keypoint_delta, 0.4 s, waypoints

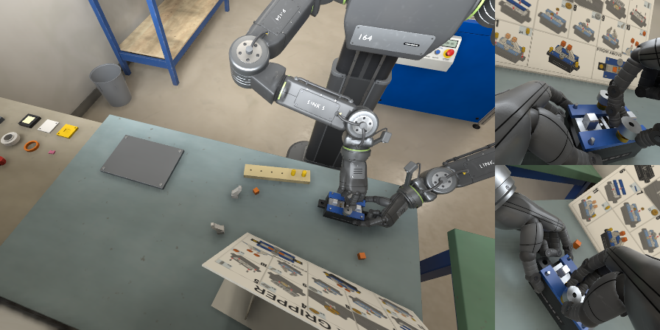R 263 612 303, 0 100 2, 0 2 -100, 14, tips 13 26 104, 21 53 105, 5 53 104, -8 36 47, -18 35 43. L 291 648 269, -81 53 26, 31 0 95, 35, tips 13 -7 105, 12 -72 105, 5 -37 53, -8 -36 47, -19 -35 43. Base. Camera 677, -1 84 54, 100 1 0

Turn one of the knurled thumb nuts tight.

R504501500518500478489500518t504513496i498492498m500493497r500500500l500500501 L501500500495499485504499513t501480498i502518498m500500500r499501500l501500500 B500500500
